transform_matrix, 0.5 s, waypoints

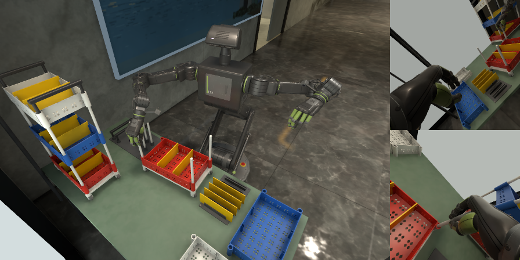R 570 -232 228, 2 -2 -100, 99 12 2, 3, tips 15 37 124, 23 53 125, 6 57 124, -10 42 56, -22 42 51. L 282 453 402, 35 -17 -92, -83 40 -39, 16, tips 15 -31 124, 24 -62 125, 6 -62 125, -10 -40 66, -21 -39 59. Base. Camera 1128 451 1002, -66 -39 -64, -50 87 -2
right matrix: -0.118 0.993 0.018 0.570 0.993 0.118 -0.020 -0.232 -0.022 0.016 -1.000 0.228; gripper: 0.003; thumb: 0.015 0.037 0.124; index: 0.023 0.053 0.125; middle: 0.006 0.057 0.124; ring: -0.010 0.042 0.056; little: -0.022 0.042 0.051
left matrix: -0.432 -0.829 0.354 0.282 -0.902 0.398 -0.166 0.453 -0.003 -0.392 -0.920 0.402; gripper: 0.016; thumb: 0.015 -0.031 0.124; index: 0.024 -0.062 0.125; middle: 0.006 -0.062 0.125; ring: -0.010 -0.040 0.066; little: -0.021 -0.039 0.059
base: 0.000 0.000 0.000

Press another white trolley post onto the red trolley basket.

right matrix: -0.117 0.993 0.016 0.569 0.993 0.118 -0.024 -0.233 -0.026 0.013 -1.000 0.201; gripper: 0.000; thumb: 0.014 0.047 0.120; index: 0.023 0.052 0.124; middle: 0.006 0.051 0.122; ring: -0.011 0.042 0.056; little: -0.021 0.041 0.052
left matrix: -0.432 -0.829 0.355 0.281 -0.902 0.399 -0.165 0.453 -0.004 -0.391 -0.920 0.402; gripper: 0.017; thumb: 0.015 -0.030 0.124; index: 0.024 -0.063 0.125
